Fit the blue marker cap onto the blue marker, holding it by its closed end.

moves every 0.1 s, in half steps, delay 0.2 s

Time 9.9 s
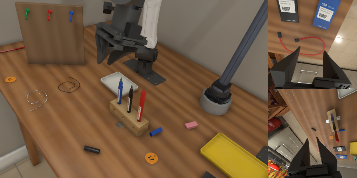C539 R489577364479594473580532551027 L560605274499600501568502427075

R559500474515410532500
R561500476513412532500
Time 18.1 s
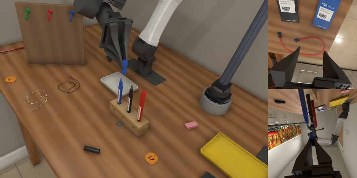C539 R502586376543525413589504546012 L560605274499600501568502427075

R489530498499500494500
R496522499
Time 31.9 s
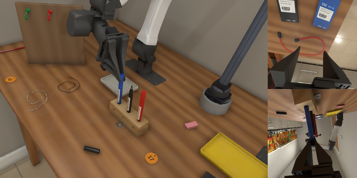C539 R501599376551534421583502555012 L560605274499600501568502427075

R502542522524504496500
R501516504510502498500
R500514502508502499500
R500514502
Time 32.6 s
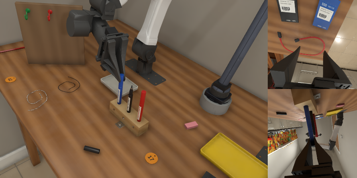C539 R501597375551532420583503555012 L560605274499600501568502427075

hold
R499516504
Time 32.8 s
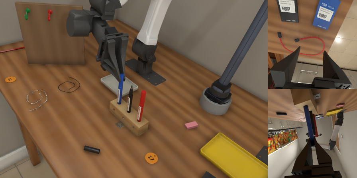C539 R501597375551532420583503555012 L560605274499600501568502427075

hold
R499508506506502499500
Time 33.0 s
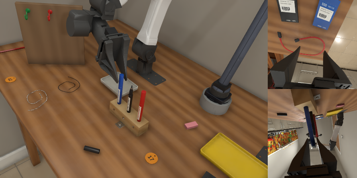C539 R501598376551533421584502555026 L560605274499600501568502427075

R497482519504508501500
R491454534503518504500
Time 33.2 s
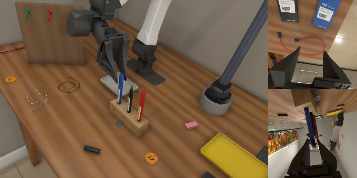C539 R501598376551534421584502555026 L560605274499600501568502427075

R482424550501528506500
R473404557500534510500
R470408550498530512500
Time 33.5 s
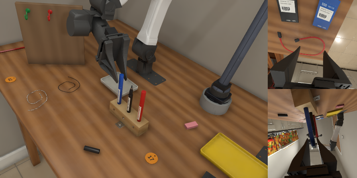C539 R500597377549534420585502553026 L560605274499600501568502427075

R476432536500524510500
R490462524
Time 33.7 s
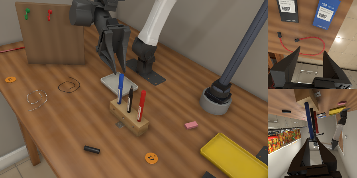C539 R498591380541534415589507546026 L560605274499600501568502427075

hold
R500490510504504501500
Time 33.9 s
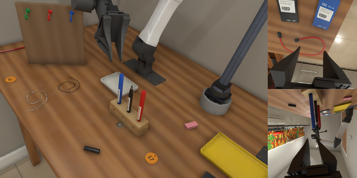C539 R495583383532533411592511538026 L560605274499600501568502427075

hold
hold
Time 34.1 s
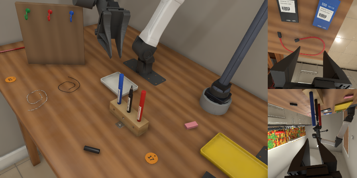C539 R495583384532533411592511537026 L560605274499600501568502427075

hold
hold
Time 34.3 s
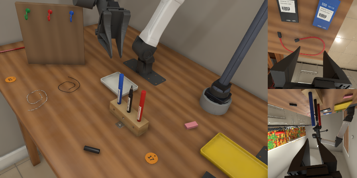C539 R495583384532534411592510537026 L560605274499600501568502427075

hold
hold
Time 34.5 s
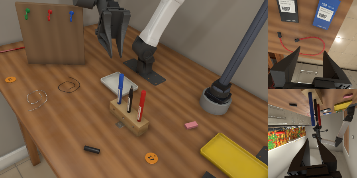C539 R495583384532534411592510537026 L560605274499600501568502427075

hold
hold
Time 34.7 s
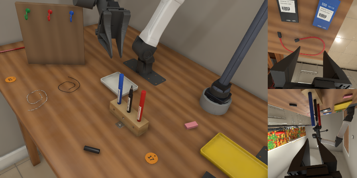C539 R495583384532534411592510537026 L560605274499600501568502427075

hold
hold
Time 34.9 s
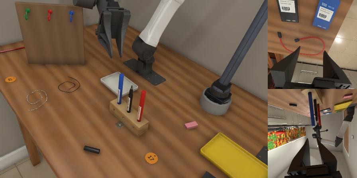C539 R495583384532534411592510537026 L560605274499600501568502427075

done
